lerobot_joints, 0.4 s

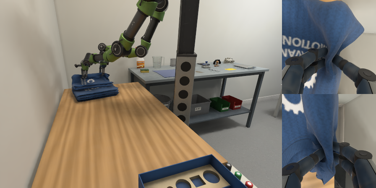R joints -1 17 83 -159 105 -123, 604 -207 929, 30 -21 -93, 52 -78 35, 5, tips 0 -13 145, 12 9 147, -12 8 148. L joints -23 32 49 49 -22 117, 732 -98 930, 41 -23 -89, 60 -67 44, 5, tips 0 12 145, 12 -10 147, -12 -10 147. Torso joints 748. Base. Camera -36 1163 1284, 18 -92 -35, -98 -19 0
{"right_j1.pos": -0.8, "right_j2.pos": 17.0, "right_j3.pos": 82.8, "right_j4.pos": -159.4, "right_j5.pos": 104.8, "right_j6.pos": -122.6, "right_grip.pos": 4, "right_thumb_x.pos": 0.0, "right_thumb_y.pos": -13.3, "right_thumb_z.pos": 145.1, "right_index_x.pos": 11.5, "right_index_y.pos": 8.8, "right_index_z.pos": 146.9, "right_middle_x.pos": -11.5, "right_middle_y.pos": 8.0, "right_middle_z.pos": 147.9, "left_j1.pos": -23.1, "left_j2.pos": 31.8, "left_j3.pos": 48.9, "left_j4.pos": 49.2, "left_j5.pos": -21.9, "left_j6.pos": 117.1, "left_grip.pos": 4, "left_thumb_x.pos": 0.0, "left_thumb_y.pos": 12.2, "left_thumb_z.pos": 144.9, "left_index_x.pos": 11.5, "left_index_y.pos": -9.9, "left_index_z.pos": 147.4, "left_middle_x.pos": -11.5, "left_middle_y.pos": -9.5, "left_middle_z.pos": 146.8, "t1.pos": 747.5, "forward.pos": 0.0, "left.pos": 0.0, "turn_left.pos": 0.0}

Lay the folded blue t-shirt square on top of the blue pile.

{"right_j1.pos": -0.1, "right_j2.pos": 17.9, "right_j3.pos": 81.2, "right_j4.pos": -159.5, "right_j5.pos": 104.3, "right_j6.pos": -123.5, "right_grip.pos": 0, "right_thumb_x.pos": 0.0, "right_thumb_y.pos": 9.5, "right_thumb_z.pos": 133.2, "right_index_x.pos": 11.5, "right_index_y.pos": -9.4, "right_index_z.pos": 137.3, "right_middle_x.pos": -11.5, "right_middle_y.pos": -12.7, "right_middle_z.pos": 137.0, "left_j1.pos": -23.4, "left_j2.pos": 33.5, "left_j3.pos": 45.4, "left_j4.pos": 52.4, "left_j5.pos": -20.5, "left_j6.pos": 113.7, "left_grip.pos": 0, "left_thumb_x.pos": 0.0, "left_thumb_y.pos": -9.9, "left_thumb_z.pos": 133.5, "left_index_x.pos": 11.5, "left_index_y.pos": 9.6, "left_index_z.pos": 137.9, "left_middle_x.pos": -11.5, "left_middle_y.pos": 8.7, "left_middle_z.pos": 138.4, "t1.pos": 747.6, "forward.pos": 0.0, "left.pos": 0.0, "turn_left.pos": 0.0}
